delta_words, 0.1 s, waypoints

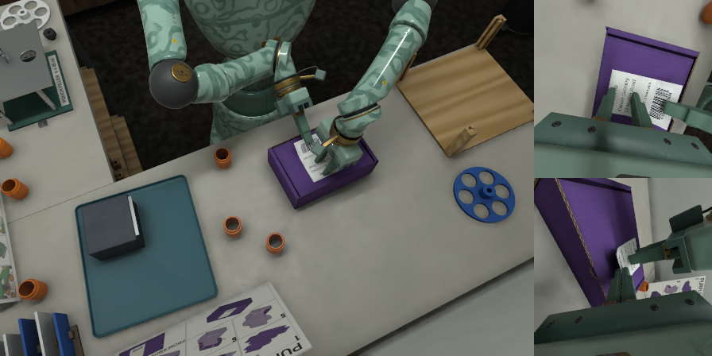R 108 810 462, 37 54 -76, 24 -84 -48, 0. L 146 817 393, -21 97 -11, -45 1 89, 28. Camera 907, 1 92 40, 100 -1 0

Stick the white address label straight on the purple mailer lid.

R left 1 up 6 away 2 tipaway 0 open 8 L right 1 down 10 tipaway 1
